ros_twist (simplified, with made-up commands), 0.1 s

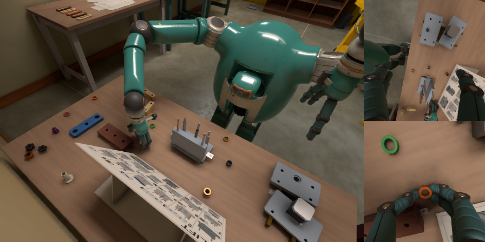R 524 -269 17, 0 1 -100, 25 97 1, 19, tips 0 -19 145, 12 18 146, -12 18 146. L 318 224 333, 1 0 -100, 98 22 0, 126, tips 0 75 145, 12 -74 147, -12 -74 147. Base. Camera 816 104 682, -56 -34 -75, -57 82 6

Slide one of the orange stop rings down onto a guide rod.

right_twist: {linear: {x: 0.000, y: -0.001, z: 0.080}, angular: {x: 0.00, y: 0.00, z: 0.00}}
right_gripper: {position: 0.005}
right_thumb: {thumb_x: 0.000, thumb_y: 0.000, thumb_z: 0.000}
right_index: {index_x: 0.000, index_y: 0.000, index_z: 0.000}
right_middle: {middle_x: 0.000, middle_y: 0.000, middle_z: 0.000}
left_twist: {linear: {x: 0.000, y: 0.000, z: 0.000}, angular: {x: 0.00, y: 0.00, z: 0.00}}
left_gripper: {position: 0.126}
left_thumb: {thumb_x: 0.000, thumb_y: 0.000, thumb_z: 0.000}
left_index: {index_x: 0.000, index_y: 0.000, index_z: 0.000}
left_middle: {middle_x: 0.000, middle_y: 0.000, middle_z: 0.000}
cmd_vel: {linear: {x: 0.000, y: 0.000}, angular: {z: 0.00}}
